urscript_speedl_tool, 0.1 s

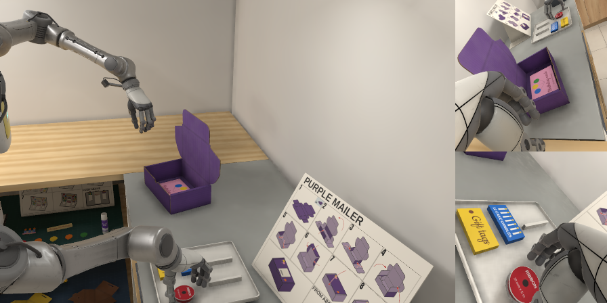R -84 787 861, 0 100 0, 64 0 77, 72, tips 11 7 134, 25 95 135, 6 96 135, -11 96 131. L -312 641 1558, 0 100 0, -72 0 70, 28, tips 15 -28 134, 25 -73 135, 7 -73 135, -11 -73 132. Base. Camera 817, 1 43 91, 100 -3 0

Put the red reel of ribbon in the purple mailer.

speedl(in_tool([0.001, -0.001, 0.031, 0.00, 0.00, 0.00]), a=5) # right
rq_move(77) # right
set_thumb([0.000, 0.000, 0.000]) # right
set_index([0.000, 0.000, 0.000]) # right
set_middle([0.000, 0.000, 0.000]) # right
set_ring([0.000, 0.000, 0.000]) # right
speedl(in_tool([0.000, 0.000, 0.000, 0.00, 0.00, 0.00]), a=5) # left
rq_move(185) # left
set_thumb([0.000, 0.000, 0.000]) # left
set_index([0.000, 0.000, 0.000]) # left
set_middle([0.000, 0.000, 0.000]) # left
set_ring([0.000, 0.000, 0.000]) # left
set_base([0.000, 0.000, 0.00])
